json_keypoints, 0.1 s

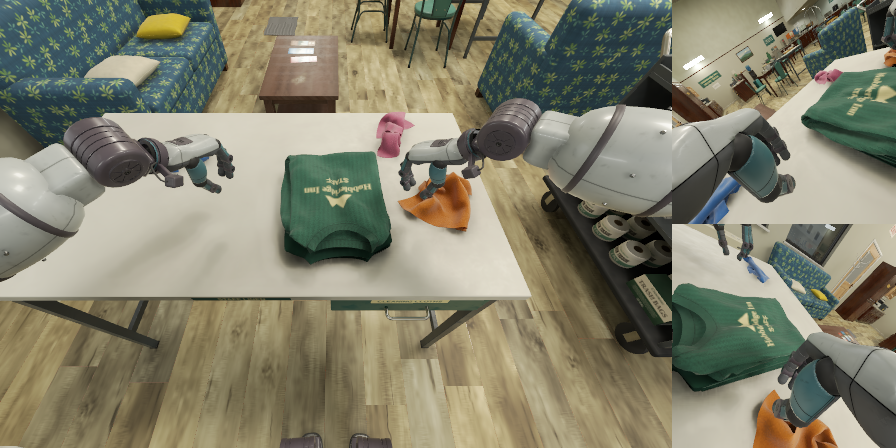R 667 -211 906, -1 0 -100, 72 70 -1, 26, tips 21 34 153, 30 81 155, 5 81 155. L 665 287 941, 17 -7 -98, -92 34 -18, 26, tips 21 -35 153, 30 -81 155, 6 -81 155. Base. Head 0 55. Camera 192 0 1422, 57 0 -82, 0 -100 0
{"right": {"points": [668.0, -211.2, 1026.4, 650.3, -227.3, 906.5, 683.6, -194.8, 906.3], "thumb": [21.4, 34.2, 153.0], "index": [29.7, 80.9, 154.9], "middle": [5.4, 81.4, 154.5]}, "left": {"points": [644.9, 295.3, 1058.8, 643.5, 294.9, 936.6, 686.0, 279.5, 944.8], "thumb": [20.9, -34.7, 153.3], "index": [29.8, -80.9, 154.8], "middle": [6.1, -81.3, 154.7]}, "base": [0.0, 0.0, 0.000], "head": [-0.001, 0.961]}

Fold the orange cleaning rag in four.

{"right": {"points": [673.0, -212.2, 1022.4, 657.4, -227.4, 902.5, 686.6, -196.8, 902.3], "thumb": [21.4, 36.2, 153.0], "index": [29.8, 77.9, 153.9], "middle": [5.5, 79.4, 154.6]}, "left": {"points": [645.2, 295.4, 1058.6, 643.7, 295.0, 936.4, 686.3, 279.5, 944.6], "thumb": [21.1, -34.7, 153.3]}, "base": [0.2, 0.0, 0.000], "head": [-0.001, 0.959]}
